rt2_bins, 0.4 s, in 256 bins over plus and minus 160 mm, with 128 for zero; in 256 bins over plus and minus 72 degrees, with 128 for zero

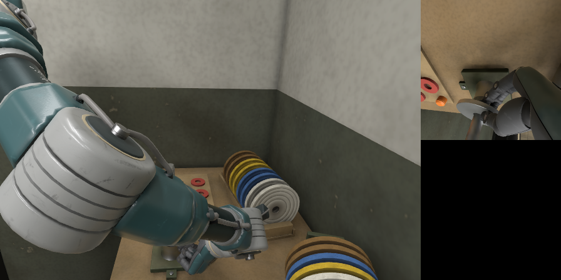R 349 -246 79, -31 94 -13, 4 -13 -99, 2, tips 15 38 124, 24 55 126, 7 55 125, -10 43 56, -22 42 51. Base. Camera 135 -718 527, 48 80 -36, 86 -50 4

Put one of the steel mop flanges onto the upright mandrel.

0 128 128 123 128 128 128 255 128 128 128 128 128 128 128 128 128 128 128 128 128 128 128 128 128 128
